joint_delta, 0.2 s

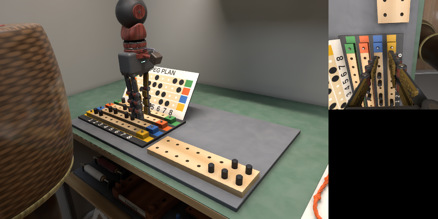R joints 30 24 51 102 -2 3 -102, 364 -190 93, 0 0 -100, -97 26 0, 26. Torso joints 446. Camera -222 -580 386, 81 43 -39, 45 -89 -6

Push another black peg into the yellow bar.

R585519475503474504441500
